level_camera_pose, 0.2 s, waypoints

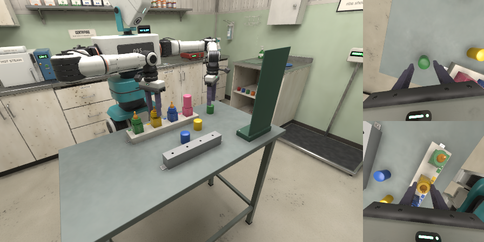R -146 375 764, 0 100 0, -81 0 59, 46. L 168 407 962, 0 100 0, -46 0 -89, 66. Base. Camera 485, -2 49 87, 100 3 0
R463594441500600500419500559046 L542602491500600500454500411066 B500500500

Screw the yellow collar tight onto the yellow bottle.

R464594441500600500456500590036
